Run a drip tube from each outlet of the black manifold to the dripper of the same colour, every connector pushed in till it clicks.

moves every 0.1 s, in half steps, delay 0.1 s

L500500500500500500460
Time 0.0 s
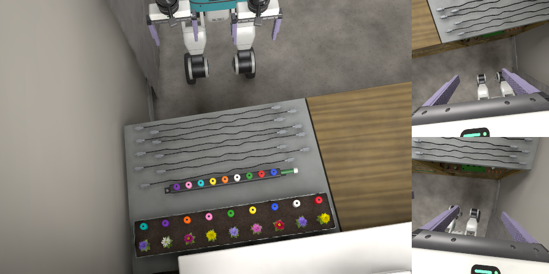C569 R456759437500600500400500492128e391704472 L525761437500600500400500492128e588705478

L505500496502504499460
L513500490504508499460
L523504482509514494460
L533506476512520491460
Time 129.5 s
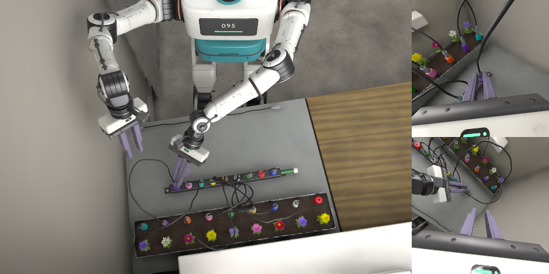C569 R429746328497593463427473437027e405713417 L453800315462571440415500553014e540735394

hold
L499504498
L499508496
L499510498
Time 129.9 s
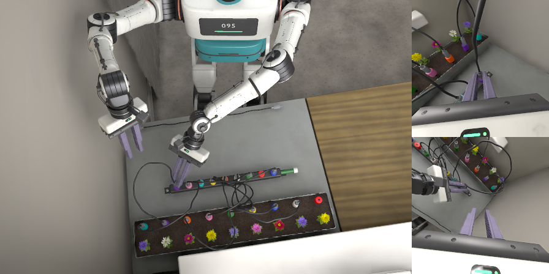C569 R429746328497593463427473437027e405713417 L453800315463571440415500553014e540735394

L500512500502500499500
L501514502
L501514502502500499500
L501518504
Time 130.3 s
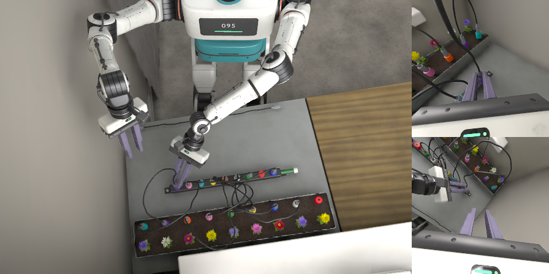C569 R429746329497593463427473437027e405713417 L453802314462571440415500553014e540737394

L502524506504500499500
L502532506507500495500
L505536507
L506546509509500494500
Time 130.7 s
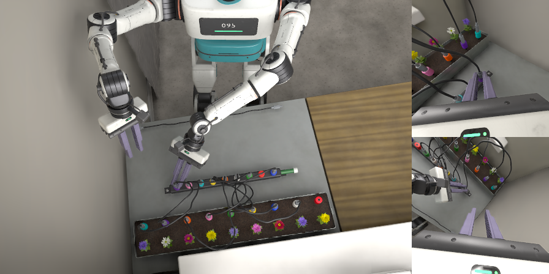C569 R429746329497593463427473437027e405713417 L452803314462571440415500553014e540738393

L506552510
L507554512510498494500
L507554512512498493500
hold
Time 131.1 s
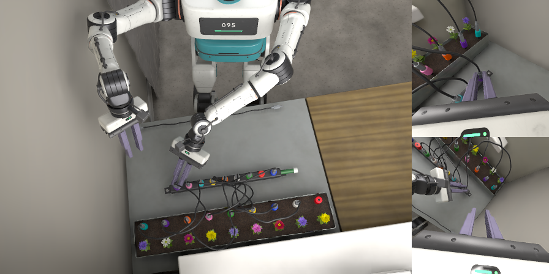C569 R429746329497593463427473437027e405713417 L453805314462570440415500553014e540739393

hold
L504542509510500494500
L505528507507500495500e494500502
L503516503505500496500e493496503
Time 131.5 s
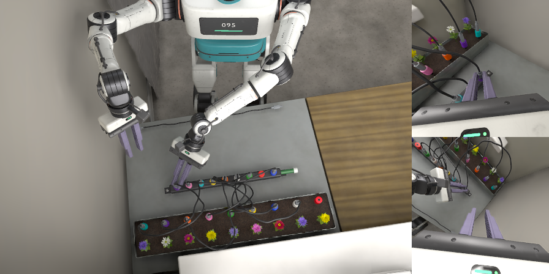C569 R429746329497593463427473437027e405713417 L453805314462570440415499553014e540739393

L501504502503500497500e496498501
L502500499501498497500
L502498499
hold
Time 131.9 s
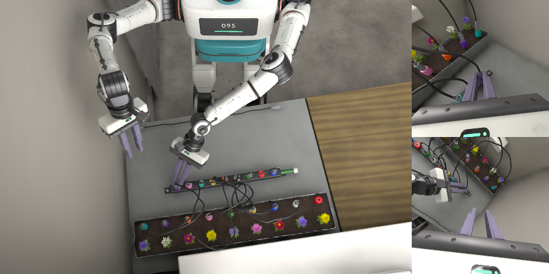C569 R429746328497593463427473437027e405713417 L452805314462571440415500553014e539738394

L502496499500500500500
hold
hold
R500500504501498504500 L500498500500500500513
R496500510502496506500 L499500498
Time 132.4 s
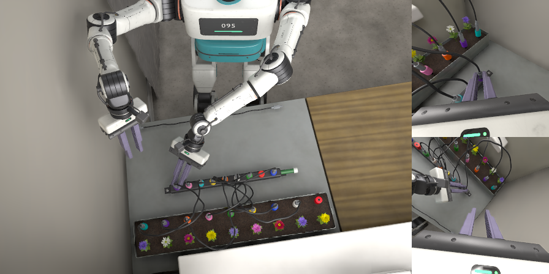C569 R429746328497593463427473437027e405713417 L452805314462571440415500553014e539738394

R493500516506492509500
R489502522510490513500
R490506523510490515500
R490506523510488515500 L499500503
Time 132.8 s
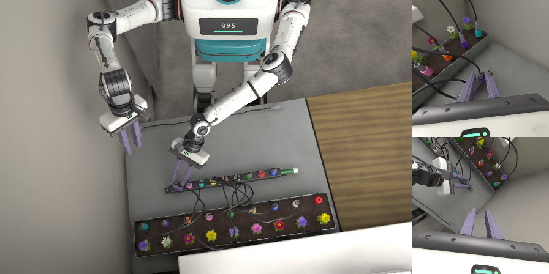C569 R427746332492594468434471431027e406712418 L453804314462571440415500553027e539738394

R488508524510488513500 L500484506
R490510523510488513500 L504462509
R489512522510488515500 L512434514
R489512522510488515500 L520414522501500497500
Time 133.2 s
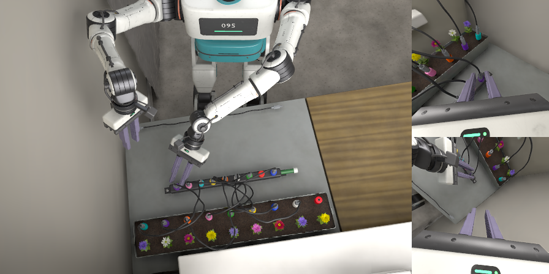C569 R425748337484595473444469423027e405712418 L453799316462571440415500553027e540735394

R491514521510490513500 L524404527504502494500e527438513
R490516523510490513500 L528404532507506491500e527442515
R489518522510488515500 L536408535509508486500e527450515
R489518522510488515500 L542416541512508482500e524454516
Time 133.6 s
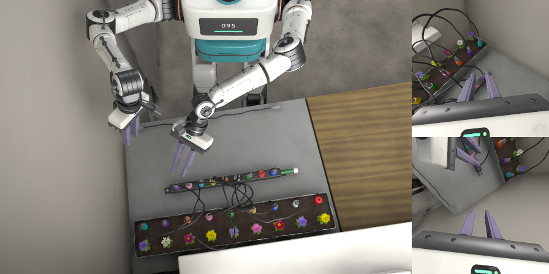C569 R422752342476595479454470417027e405712419 L459778322465575443417502555027e547723396

R489522522512490513500 L549424547514508481500e524458518
R489524522512488513500 L555432551513510480500e524460518
R489524522510488513500 L563444555516512476500e522466517
R490524523510488513500 L568454557517512474500e521470515
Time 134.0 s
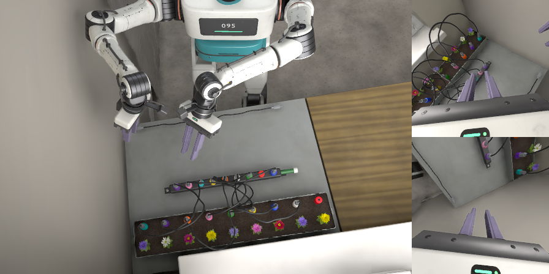C569 R420756347468593484465472411027e404713419 L470762332472584453422509562027e553713400

R489526522510490515500 L571470560519512473500e521474515
R491530521510490515500e499494507 L575482558519512473500e520478513
R491532521510488513500e500486511 L575494558519514471500e522484511
R490530523510488513500e497492508 L576502560520514470500e521488509
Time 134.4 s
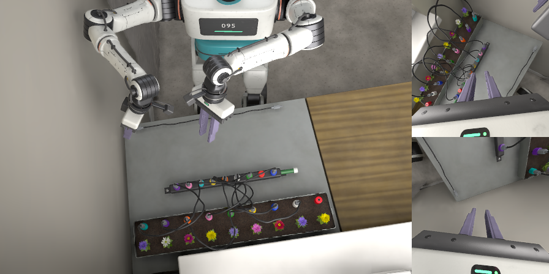C569 R418762351459590487476475406027e402713420 L485755345486593467430514570027e558707403

R489532522510490513500e494502502 L576512560520514470500e522492506
R489536522510490513500 L575522558520512470500e523494504
R492538523510488513500 L574528557519512471500e524498501
R492540523510488513500 L574532557519514471500e523502499
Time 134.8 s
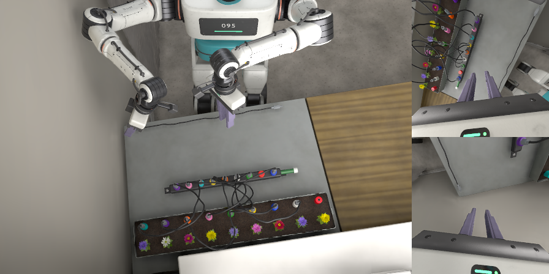C569 R416770356450586489486480403027e401712421 L501758358503598481442517579027e564704405

R490542523510490513500 L573538555520512470500e523506497
R490542523509490512500 L571542554521512472500e520506496
R490544523509490512500 L568548552519512473500e520508496
R492546523509490512500 L568550552517514474500e519510494
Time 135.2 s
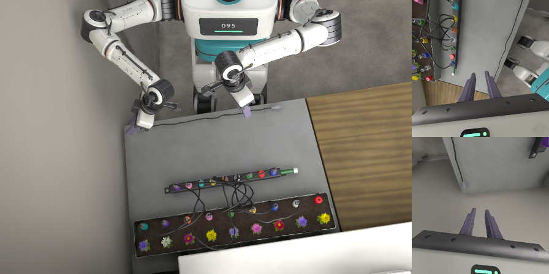C569 R413779361443582490496486401027e400714421 L517766370522597493454517587027e570705405

R492546523509490512500 L566554551517512474500e515510494
R493546525509492512500 L562558548517512474500e504498500
R493548525509492512500 L562562548519512473500e497500499
R494550524508492510500 L562562546517512474500e498512490
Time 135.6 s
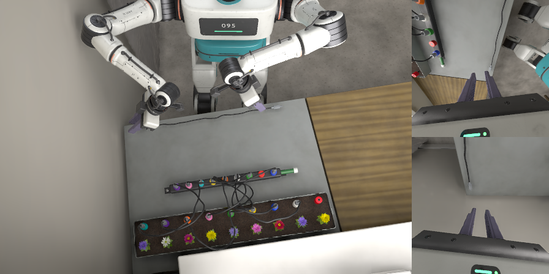C569 R412789367436577491504492400027e399717419 L531779381541591502466513593027e573706404

R494552522507492508500 L558568543517512474500e497524482
R494550522506492509500 L553570541516512476500e491530478
R494550524506494509500 L547574537516512476500e484536476
R496550523505494507500e497530486 L544576534516512476500e476542473
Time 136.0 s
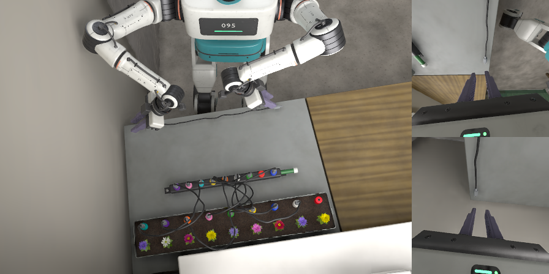C569 R410800372431572491510498401027e399721417 L543794391558581509476507597027e572710401

R497546519e494532490 L534572525513510480500e470544473
R498538516 L522562517511508485500e471540477
R498526512 L513546510505504491500
R499516507 L504530505
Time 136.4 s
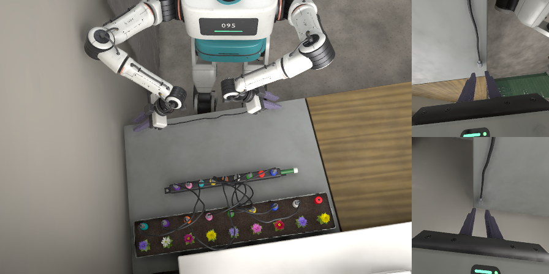C569 R410809376430571491512499401027e399727415 L550808396570571512484500599027e566719396

L500514500
R498504501
hold
hold
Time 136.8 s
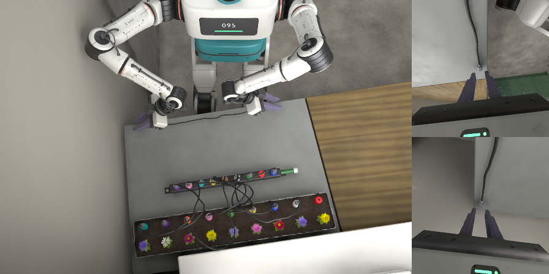C569 R410810376430571491513499401027e398728414 L551811396570571512483500599027e565722394

hold
hold
L496500500
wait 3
R498508501500500500493 L498506501502502499493
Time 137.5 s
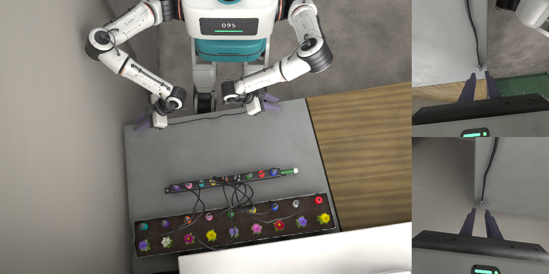C569 R410811376430571491513499401027e398728414 L550811396570571512483500599027e565722394

R498516501500498500500 L498514501
R499524498 L497522499500502500500
R499528498 L497526499
R499524498 L497524499
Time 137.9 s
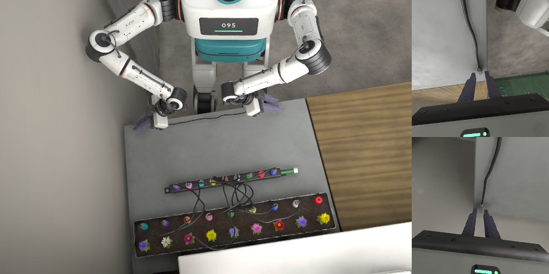C569 R409814376430571490513499401020e398729414 L550815396570571511485500599020e564724394

R500514500 L500516500
R500506500500498500500
hold
hold
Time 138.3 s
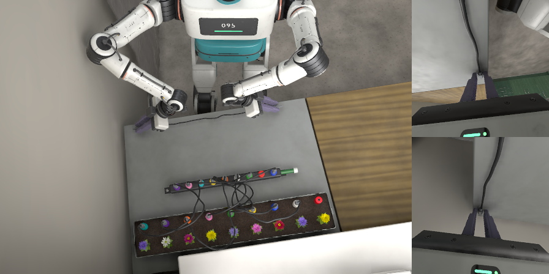C569 R409817376430571490514499401020e399731412 L550817396570571511485500599020e564726393

hold
R500500500500500500480 L500502500500500500480
hold
hold
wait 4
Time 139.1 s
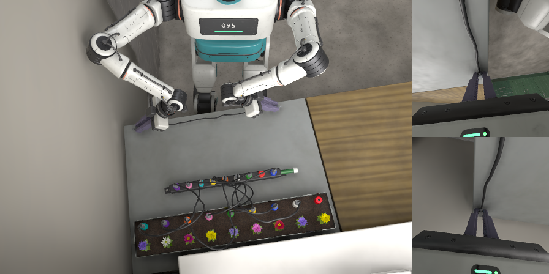C569 R409817376430571490514500401014e399731412 L550817396570570511485500599014e563726393

hold
R501484491499502498500 L504492488499500503500
R504466479498504494500 L507480474496498506500
R512442465498506490500 L509460458492494512500
R521424455495506487500 L513444447489492515500e554460522
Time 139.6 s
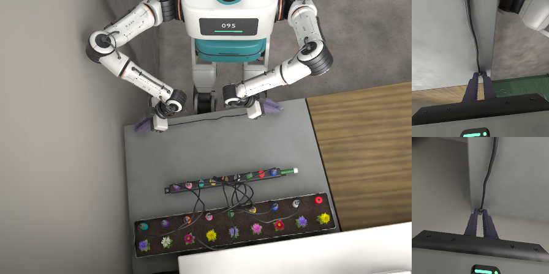C569 R410812373432573490512498401014e399730413 L551814392568573510483501599014e566724393

R530416451493508483500 L518438443487490516500e559456528
R538416450493508481500 L521438444486490519500e559462530
R545420452492510480500 L522440446486488519500e563468533
R551422454492510480500 L524440447484488519500e561474534
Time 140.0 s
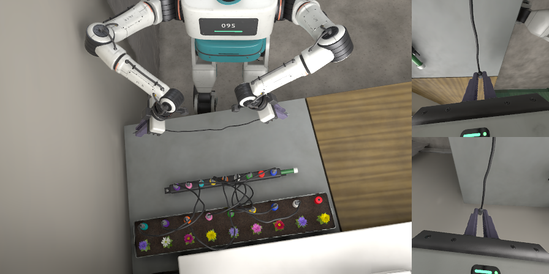C569 R417794363442581491505493400014e400723415 L555801380556582507475508597014e579716399

R558426455491510478500 L525442449485488521500e561480534
R563430458490512476500 L526442451485488521500
R566436461490512476500 L525446454483488522500
R571438461490512474500e541478490 L525446455483488522500
